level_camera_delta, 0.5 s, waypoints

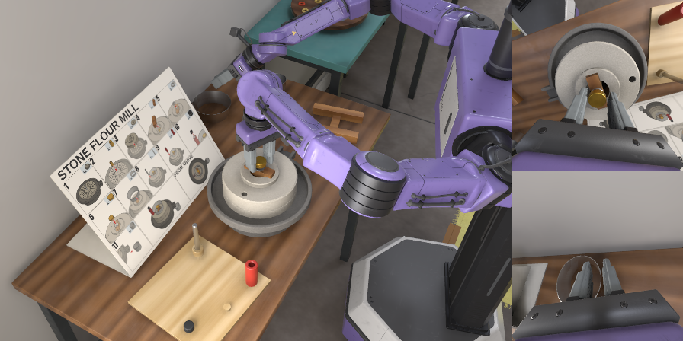R -110 993 1315, -77 64 4, 25 24 94, 22. L 10 902 890, 0 100 0, -83 0 -56, 38. Camera 1065, 0 72 69, 100 0 0

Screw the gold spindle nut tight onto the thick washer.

R500500500 L499501500500480500462
